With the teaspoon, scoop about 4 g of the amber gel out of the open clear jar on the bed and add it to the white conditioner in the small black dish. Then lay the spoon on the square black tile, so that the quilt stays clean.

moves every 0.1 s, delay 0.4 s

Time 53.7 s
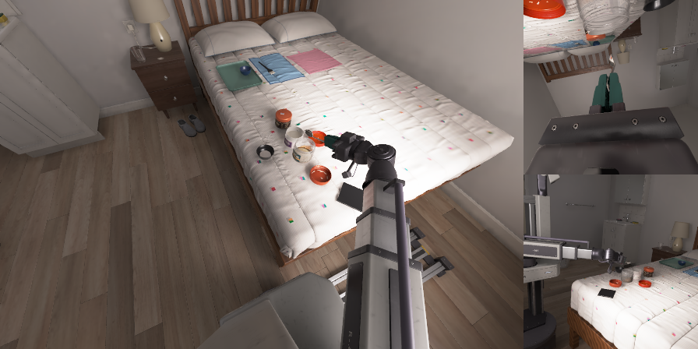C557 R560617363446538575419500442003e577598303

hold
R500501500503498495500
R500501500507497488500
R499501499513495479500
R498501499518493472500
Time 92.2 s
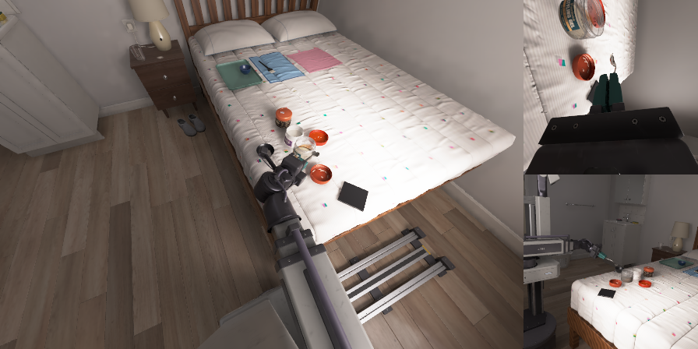C557 R534617337561536571526407526002e512599278

R553500485501518500500
R537500490501513500500
R525500493501509500500
R513500496
hold
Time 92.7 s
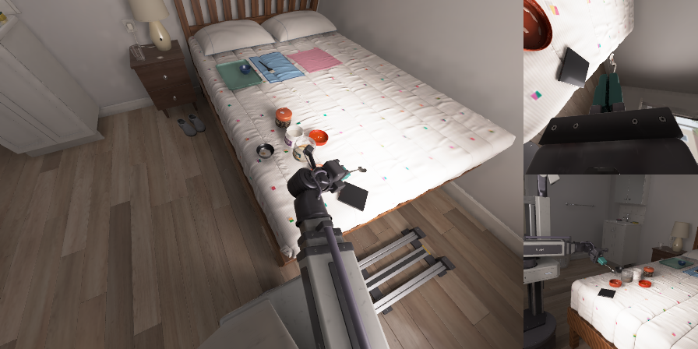C557 R567617326583537543534407515002e530599280

hold
hold
hold
hold
R500504500e500504501
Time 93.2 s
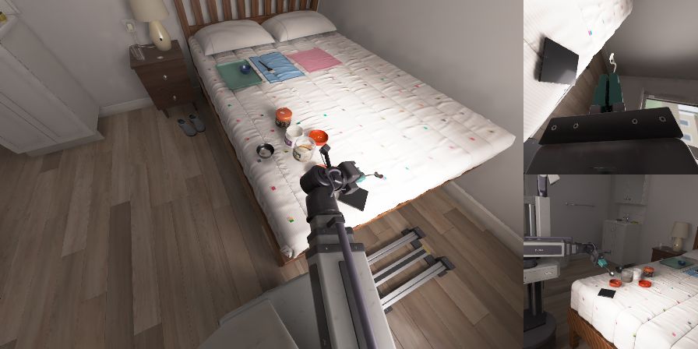C557 R579617323588536532535407509002e536599282

R500510500e500511501
R500519500e500518501
R500526500e500523501
R500532500e501526501
R500532500e501526501
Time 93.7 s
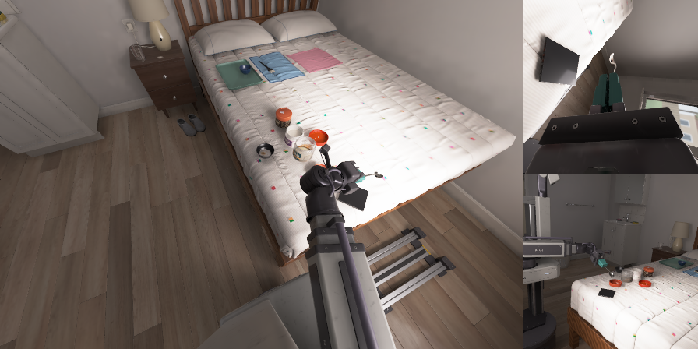C557 R579617323588536532535407509002e536598282

R500530500e501525501
R500529500e500525501
R500529500e500526501
R500529500e500526501
R500529500e500526501
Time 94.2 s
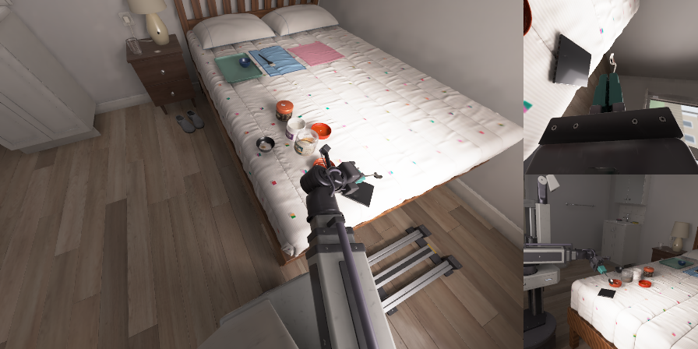C557 R579617323587538532537408510002e537598282

R500528500e500525501
R500524500e499526501
R500517500e499520500
hold
hold
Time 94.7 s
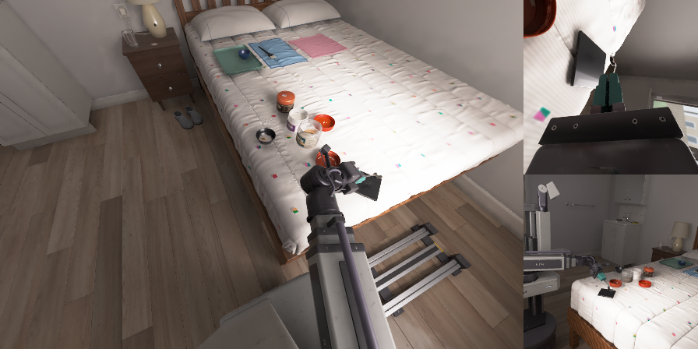C557 R579617323587538532537408510002e537599282

hold
R500500500499500500540
R500500500500500500540
R500500500500500500540
R500500500500500500540
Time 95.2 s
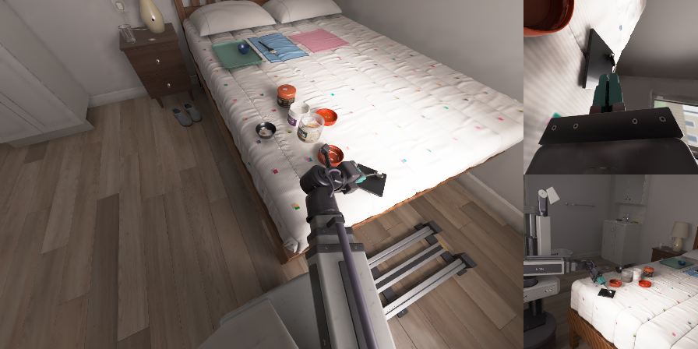C557 R579616323588536532535407509002e536599282

R500500500500500500540
R500500500500500500540
R500500500500500500539
hold
hold
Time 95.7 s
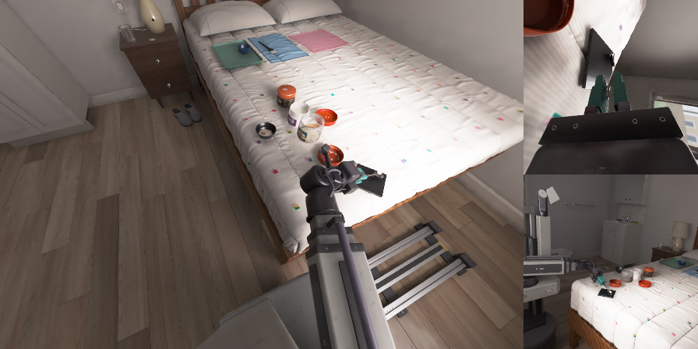C557 R579616323588536532535407509016e536599282

hold
hold
hold
R499500500500500500504
R496500499
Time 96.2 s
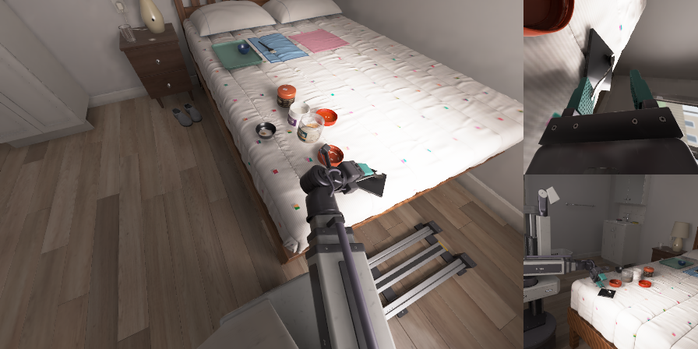C557 R579616323588536532535407509060e536599282

R492500498500500500510
R488500496
R486500496
R485500495
R486500496
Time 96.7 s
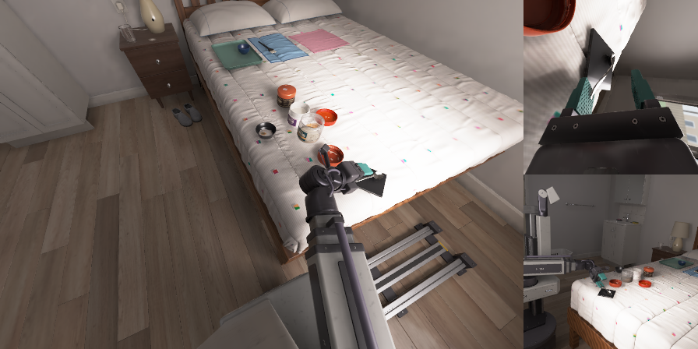C557 R578616322588536532535407509060e536599282

R488500496
R492500498
R496500499
hold
hold
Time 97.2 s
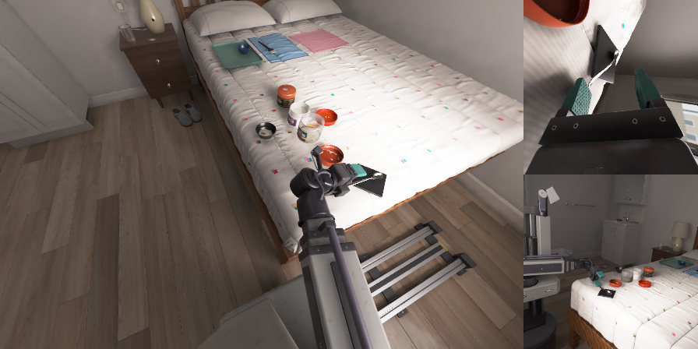C557 R571616320588536532535407509070e531599280

R500499500
R500495500e500494500
R500487500e500487500
R500478500e499480500
R500471500e499475500
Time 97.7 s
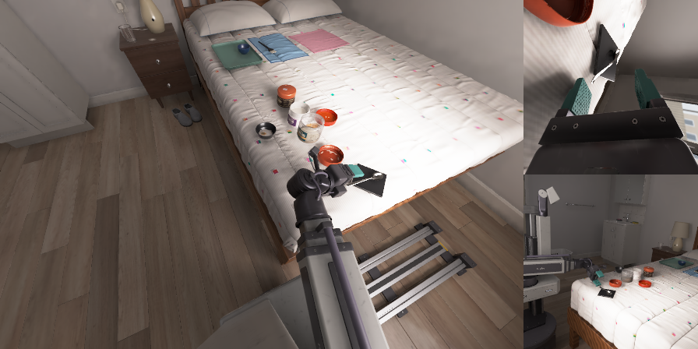C557 R570616320588536532535407509070e529599280

R500467500e499474500
R500469500e499474500
R500471500e499474500
R500471500e500474500
R500472500e500475500
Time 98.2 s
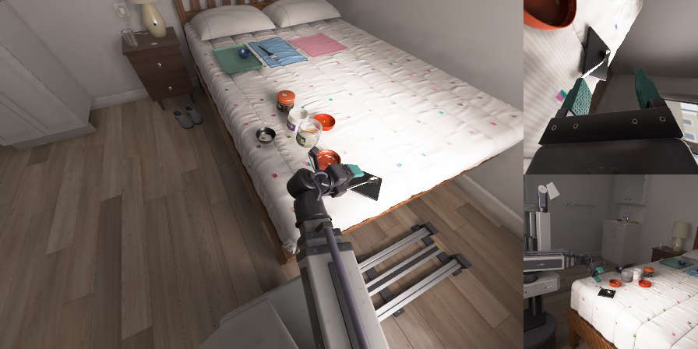C557 R570616320588535532534407509070e529600280

R500474500e500475500
R500480500e501477501
hold
hold
hold
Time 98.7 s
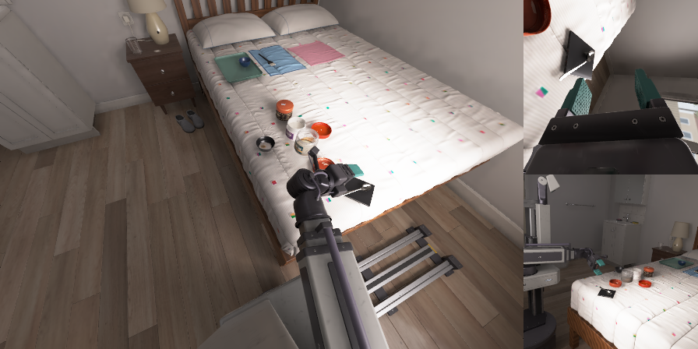C557 R570616320588535532534406509070e529599280

hold
hold
hold
hold
hold
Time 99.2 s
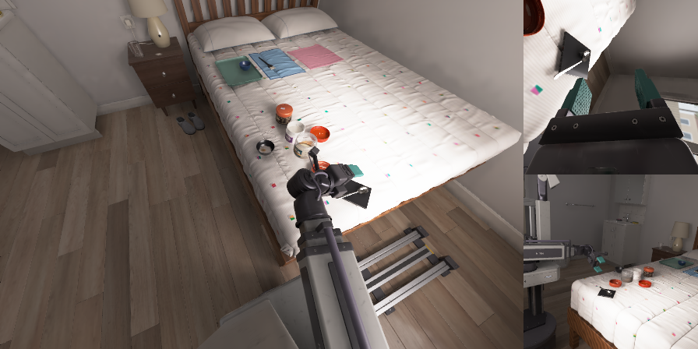C557 R570617320588536532535407509070e529599280

hold
hold
hold
hold
hold
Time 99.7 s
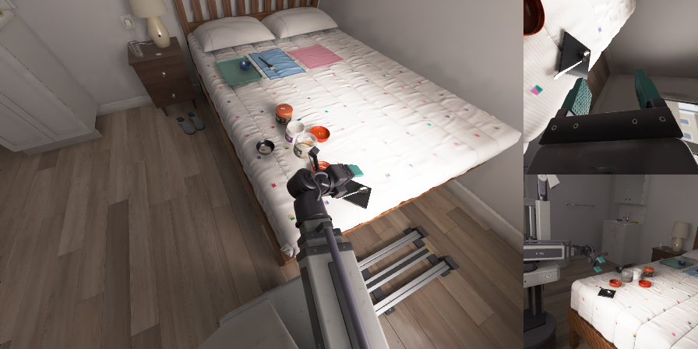C557 R570616320588536532535407509070e529599280

hold
hold
hold
hold
hold
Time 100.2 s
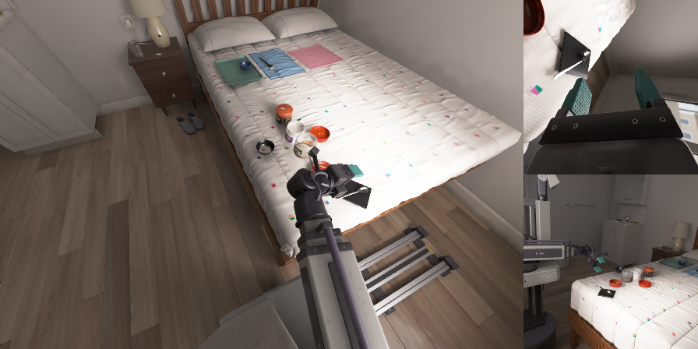C557 R570616320588536532535407509070e529599280

hold
hold
hold
hold
hold
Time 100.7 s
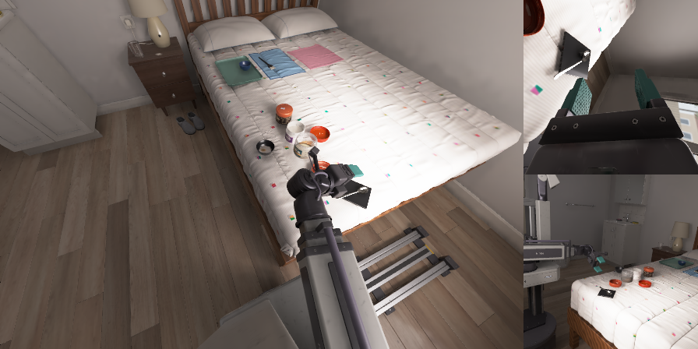C557 R570616320588536532535407509070e529599280

done
